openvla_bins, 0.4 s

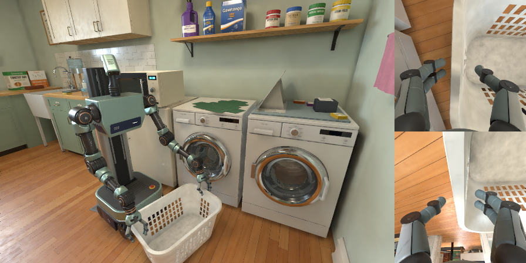R -338 606 1054, 26 96 9, 73 -26 64, 54, tips 0 -36 145, 12 35 146, -12 35 146. L 63 462 1405, 26 96 9, -73 26 -64, 55, tips 0 37 146, 12 -35 146, -12 -35 146. Base. Camera 1195, -3 -94 -35

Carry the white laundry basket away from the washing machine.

128 143 134 128 128 128 111 128 128 128 128 128 128 128 128 128 128 142 134 128 128 129 111 128 128 128 128 128 128 128 128 128 128 128 128
